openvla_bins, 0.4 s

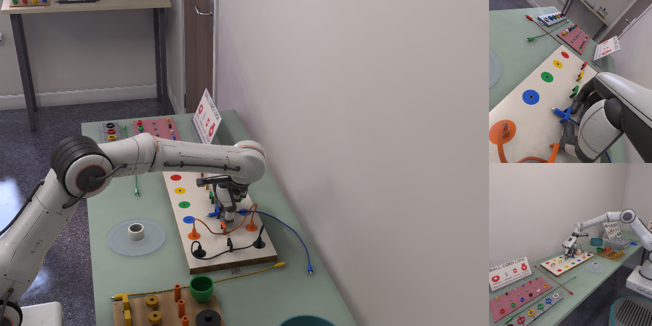R -60 147 1608, -4 85 53, -27 -52 81, 8, tips 24 45 154, 25 88 157, 9 61 103, -14 57 89, -31 56 80. Base. Camera 1002, 4 -85 -53

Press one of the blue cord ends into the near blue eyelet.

129 124 126 128 128 128 16 128 128 128 128 128 128 128 129 129 128 128 132 129 128 131 128 128 128
